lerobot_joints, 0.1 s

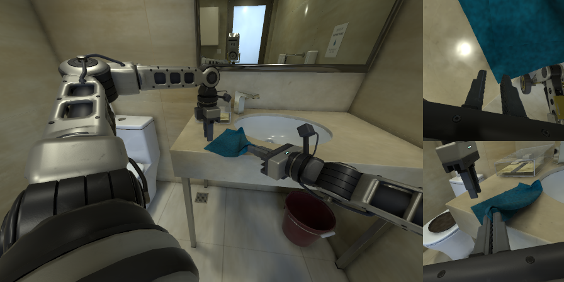R joints 92 -2 -105 81 -134 -6 -132, 421 285 863, 7 98 -18, 100 -7 0, 2. L joints -15 109 16 97 108 -88 -4, 382 462 844, 0 0 -100, -28 -96 0, 23. Torso joints 208. Camera 95 71 1105, 53 68 -51, 79 -61 0
{"right_j1.pos": 92.3, "right_j2.pos": -1.9, "right_j3.pos": -104.6, "right_j4.pos": 80.6, "right_j5.pos": -134.5, "right_j6.pos": -5.8, "right_j7.pos": -131.8, "right_grip.pos": 2, "left_j1.pos": -14.9, "left_j2.pos": 109.3, "left_j3.pos": 16.0, "left_j4.pos": 96.9, "left_j5.pos": 108.3, "left_j6.pos": -87.7, "left_j7.pos": -4.3, "left_grip.pos": 21, "t1.pos": 207.7}

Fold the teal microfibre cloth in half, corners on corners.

{"right_j1.pos": 92.7, "right_j2.pos": -1.8, "right_j3.pos": -104.4, "right_j4.pos": 80.8, "right_j5.pos": -134.3, "right_j6.pos": -5.5, "right_j7.pos": -131.6, "right_grip.pos": 0, "left_j1.pos": -12.9, "left_j2.pos": 105.9, "left_j3.pos": 14.2, "left_j4.pos": 101.5, "left_j5.pos": 105.6, "left_j6.pos": -87.7, "left_j7.pos": -7.8, "left_grip.pos": 21, "t1.pos": 207.7}
